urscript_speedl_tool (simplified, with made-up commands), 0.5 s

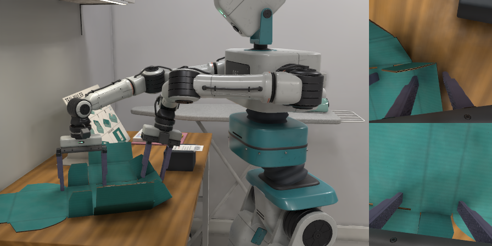R -336 505 1353, 0 100 0, -97 0 -26, 125. L -110 489 1405, -23 97 -6, 94 23 25, 55. Base. Camera 519, 0 21 98, 100 0 0

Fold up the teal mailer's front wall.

right: speedl(in_tool([0.000, 0.000, 0.000, 0.00, 0.00, 0.00]), a=5)
right: rq_move(6)
left: speedl(in_tool([-0.001, -0.080, -0.029, -0.35, 0.12, -0.02]), a=5)
left: rq_move(196)
set_base([0.000, 0.000, 0.000])
